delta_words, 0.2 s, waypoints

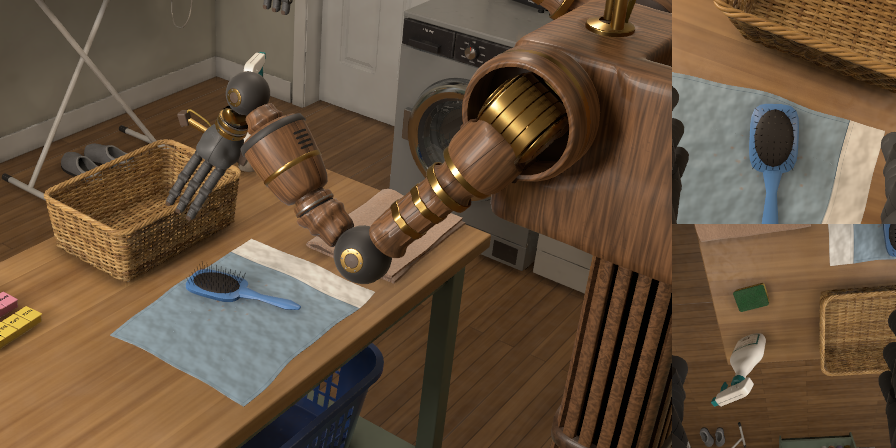R -41 623 1929, 0 100 0, -61 0 -79, 126, tips 0 -75 145, 23 74 147, 0 74 147, -23 74 147. L -209 909 1652, -38 91 18, 38 -2 92, 126, tips 0 76 145, 23 -74 147, 0 -74 147, -23 -74 147. Camera 1129, 2 51 86, 100 -5 0

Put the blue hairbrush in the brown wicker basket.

R left 2 down 2 away 7 tipaway 0 L down 1 away 5 tipaway 0
